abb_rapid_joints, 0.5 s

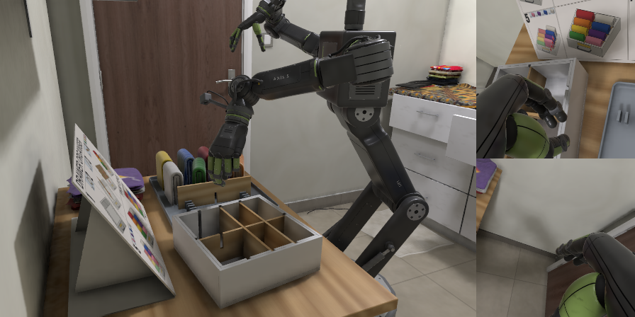R joints 118 56 -73 129 -87 101 -107, 364 -187 425, 0 0 -100, 100 0 0, 96, tips 15 -12 123, 21 106 124, 4 106 125, -13 107 122, -28 104 102. L joints 98 69 -112 100 58 -76 101, 486 450 144, -1 -12 -99, -46 -88 11, 14, tips 14 -32 125, 23 -60 125, 6 -61 126, -10 -41 66, -21 -39 59. Torso joints 459. Base. Camera 507 1311 488, -7 -94 -32, -100 7 0
T_ROB_R: MoveAbsJ [118.2,56.0,-72.8,129.3,-87.5,100.8,-107.3], vmax, fine, tool0;
T_ROB_R: g_MoveTo 96.0;
T_ROB_R: Set_thumb [15.0,-12.0,123.1];
T_ROB_R: Set_index [21.1,105.7,124.2];
T_ROB_R: Set_middle [4.0,106.3,125.3];
T_ROB_R: Set_ring [-12.5,106.7,121.6];
T_ROB_R: Set_little [-28.1,104.4,102.2];
T_ROB_L: MoveAbsJ [97.7,69.5,-112.2,99.6,58.3,-75.6,101.3], vmax, fine, tool0;
T_ROB_L: g_MoveTo 13.6;
T_ROB_L: Set_thumb [14.4,-32.4,124.6];
T_ROB_L: Set_index [23.4,-60.5,125.2];
T_ROB_L: Set_middle [5.7,-61.4,125.7];
T_ROB_L: Set_ring [-10.1,-40.5,65.7];
T_ROB_L: Set_little [-21.2,-39.2,59.3];
Set_torso [458.8];
Set_base [0.0,0.0,0.0];

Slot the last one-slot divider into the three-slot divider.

T_ROB_R: MoveAbsJ [118.2,56.1,-72.7,129.3,-87.4,100.8,-107.2], vmax, fine, tool0;
T_ROB_L: MoveAbsJ [95.8,56.3,-110.9,93.0,68.9,-85.8,124.5], vmax, fine, tool0;
T_ROB_L: g_MoveTo 13.5;
T_ROB_L: Set_thumb [14.5,-32.4,124.2];
T_ROB_L: Set_index [23.2,-60.7,125.6];
T_ROB_L: Set_middle [5.7,-61.3,125.8];
T_ROB_L: Set_ring [-10.2,-40.5,65.4];
T_ROB_L: Set_little [-21.3,-39.3,58.9];
